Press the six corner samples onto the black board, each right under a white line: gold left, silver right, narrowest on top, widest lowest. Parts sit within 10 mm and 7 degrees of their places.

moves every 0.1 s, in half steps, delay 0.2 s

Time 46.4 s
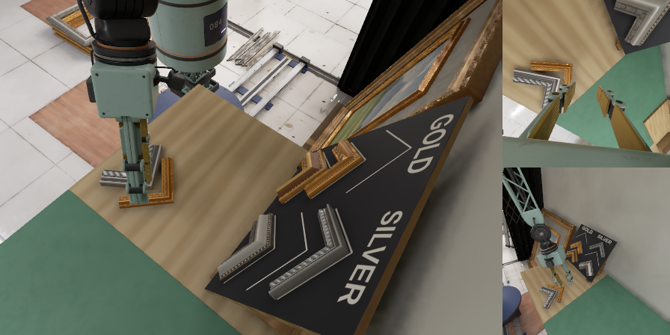C557 R455639329496592462512462408058e459460422

R444520536529512506500
R438524543534514502500
R439526545534514495500
R442528541532516490500
R449526537526514488500
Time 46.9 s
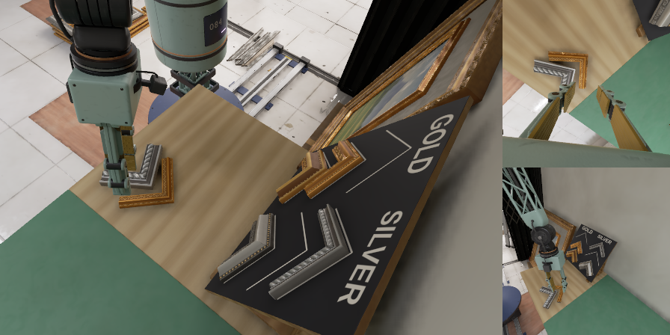C557 R441644338493599486504486401058e452464418

R459524530515510489500
R467518523508506493500
R481510512
hold
hold
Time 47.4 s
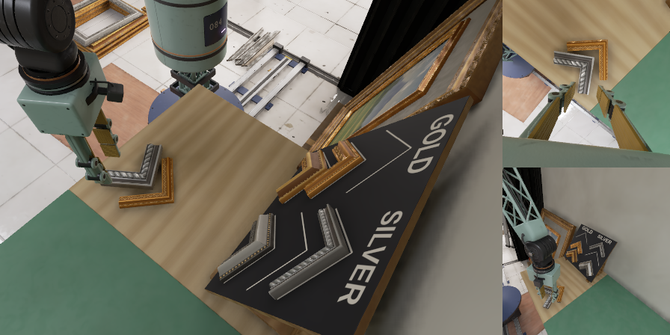C557 R431650345501600499495499400058e442469413

hold
R504520501
R507540502
R506554500
R505554503
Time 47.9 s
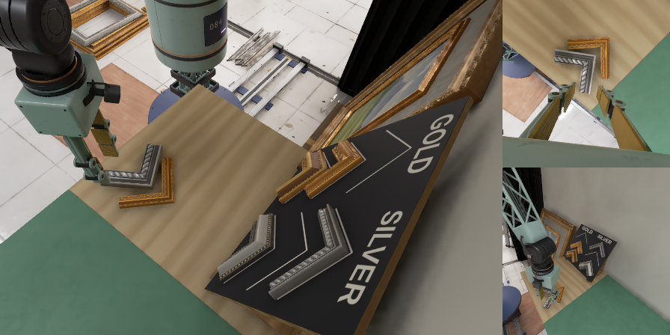C557 R432652346500600500495500400058e442471411

R503544501
R500528500
R500512500
hold
hold
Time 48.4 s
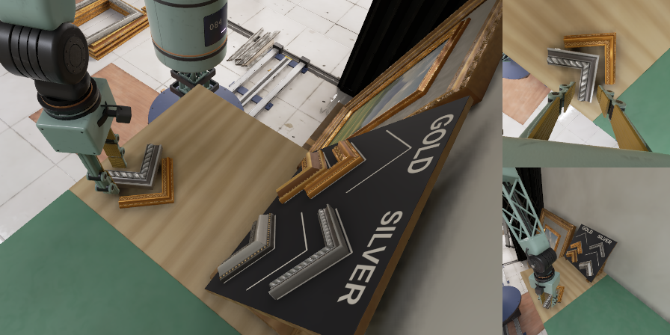C557 R432664346500600500495500400058e442477405

hold
R500500500500500500460
R500500500500500500460
R500500500500500500460
R500500500500500500460
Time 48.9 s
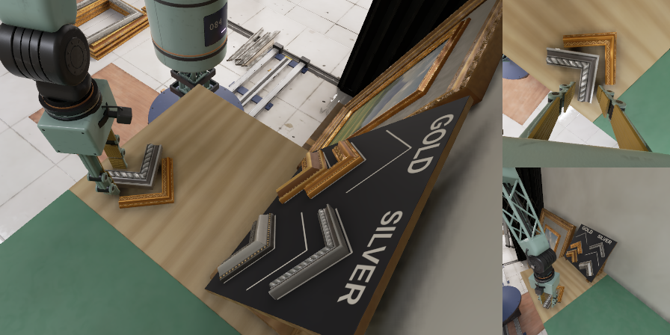C557 R432664346500600500495500400045e442477405

R500500500500500500461
hold
R500486500
R500464500
R507440496495496504500
